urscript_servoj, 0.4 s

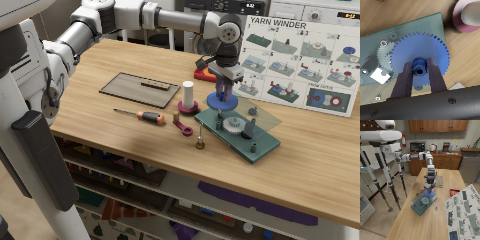R joints -15 97 95 95 84 84 134, 695 -289 933, 0 0 -100, 55 84 0, 25. Torso joints 666. Base. Camera -60 -451 1470, 71 29 -64, 37 -93 -1
servoj([-0.2583, 1.6946, 1.6595, 1.6597, 1.4597, 1.4736, 2.3302])
rq_move(198)
set_torso([0.666])
set_base([0.000, 0.000, 0.0000])

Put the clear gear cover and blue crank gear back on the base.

servoj([-0.2548, 1.6499, 1.7052, 1.6579, 1.5047, 1.4295, 2.3272])
rq_move(220)
